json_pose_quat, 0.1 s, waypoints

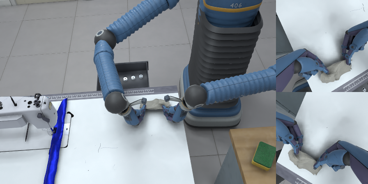R 641 -482 130, -78 38 -50, 56 4 -83, 0, tips 17 30 144, 16 46 143, 7 36 69, -9 35 60. L 635 -386 134, -70 -49 -51, -57 -4 82, 0, tips 16 -41 143, 15 -55 142, 6 -35 69, -9 -36 58. Camera 1383 -430 1148, -64 -6 -77, -3 100 -5
{"right": {"position": [0.641, -0.482, 0.130], "rotation": [0.456, -0.664, -0.557, 0.201], "gripper": 0.000, "thumb": [0.017, 0.030, 0.144], "index": [0.016, 0.046, 0.143], "middle": [0.007, 0.036, 0.069], "ring": [-0.009, 0.035, 0.060]}, "left": {"position": [0.635, -0.386, 0.134], "rotation": [0.468, 0.704, -0.510, -0.161], "gripper": 0.000, "thumb": [0.016, -0.041, 0.143], "index": [0.015, -0.055, 0.142], "middle": [0.006, -0.035, 0.069], "ring": [-0.009, -0.036, 0.058]}}

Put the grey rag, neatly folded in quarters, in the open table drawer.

{"right": {"position": [0.642, -0.482, 0.133], "rotation": [0.454, -0.665, -0.560, 0.197], "thumb": [0.015, 0.024, 0.144], "index": [0.015, 0.054, 0.142], "middle": [0.007, 0.035, 0.070], "ring": [-0.009, 0.033, 0.065]}, "left": {"position": [0.636, -0.387, 0.132], "rotation": [0.468, 0.703, -0.511, -0.160], "thumb": [0.015, -0.040, 0.144], "index": [0.015, -0.054, 0.140], "middle": [0.006, -0.035, 0.071], "ring": [-0.009, -0.034, 0.063]}}
